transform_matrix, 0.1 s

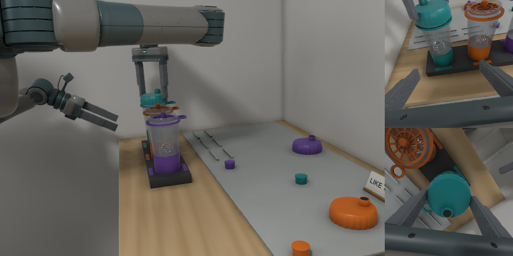R 623 -221 212, 0 0 -100, 26 96 0, 92. L 527 -104 132, 43 -75 -50, -87 -50 0, 128. Base. Camera -540 -792 427, 90 34 -26, 33 -94 -7
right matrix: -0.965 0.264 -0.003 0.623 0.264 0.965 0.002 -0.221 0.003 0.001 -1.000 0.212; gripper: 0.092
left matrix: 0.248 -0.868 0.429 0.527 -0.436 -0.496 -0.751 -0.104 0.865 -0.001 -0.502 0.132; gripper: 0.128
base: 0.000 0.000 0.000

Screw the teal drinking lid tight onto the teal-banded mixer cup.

right matrix: -0.640 0.768 -0.002 0.624 0.768 0.640 0.004 -0.221 0.004 0.001 -1.000 0.205; gripper: 0.082
left matrix: 0.248 -0.868 0.430 0.528 -0.437 -0.496 -0.750 -0.104 0.864 -0.001 -0.503 0.132
